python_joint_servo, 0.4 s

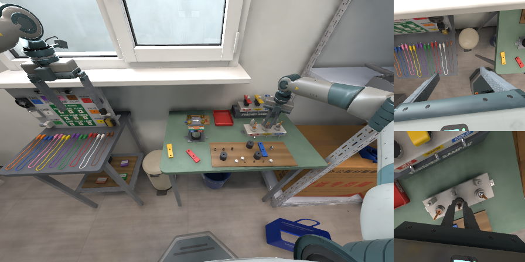R joints 91 57 -101 77 -87 81 -124, 659 -497 66, 0 0 -100, -59 -81 0, 22. L joints 110 53 -94 88 -78 102 -144, 626 394 293, 0 0 -100, 0 -100 0, 128. Torso joints 614. Base. Camera 137 -10 592, 70 -9 -71, -12 -99 0
right.servo_j([1.593, 0.994, -1.755, 1.352, -1.525, 1.406, -2.159])
right.gripper.move(0.022)
left.servo_j([1.917, 0.924, -1.633, 1.541, -1.369, 1.789, -2.509])
left.gripper.move(0.128)
torso.move(0.614)
base.move(0.000, 0.000, 0.000)

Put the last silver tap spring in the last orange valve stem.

right.servo_j([1.648, 1.009, -1.737, 1.381, -1.513, 1.475, -2.147])
